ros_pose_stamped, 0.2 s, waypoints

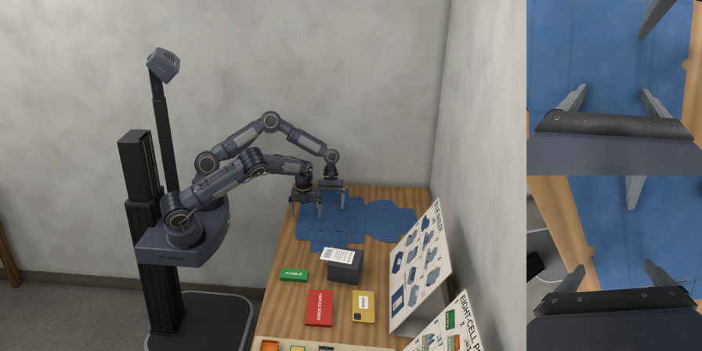R 511 130 31, 6 -1 -100, 100 -7 6, 110. L 607 231 18, 1 -41 -91, -100 -1 0, 100. Base. Camera 711 -1630 1127, -19 87 -45, 98 18 -6
right_pose: {position: {x: 0.5105, y: 0.1304, z: 0.0314}, orientation: {x: 0.731, y: 0.681, z: 0.019, w: 0.021}}
right_gripper: {position: 0.1100}
left_pose: {position: {x: 0.6070, y: 0.2310, z: 0.0178}, orientation: {x: 0.696, y: -0.688, z: 0.149, w: 0.146}}
left_gripper: {position: 0.0999}
base: {forward: 0.0000, left: 0.0000, turn_left: 0.000}

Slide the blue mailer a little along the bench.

right_pose: {position: {x: 0.5117, y: 0.1303, z: 0.0307}, orientation: {x: 0.734, y: 0.678, z: 0.023, w: 0.022}}
left_pose: {position: {x: 0.6060, y: 0.2307, z: 0.0101}, orientation: {x: 0.697, y: -0.687, z: 0.148, w: 0.146}}
left_gripper: {position: 0.1000}
base: {forward: 0.0001, left: 0.0000, turn_left: 0.000}
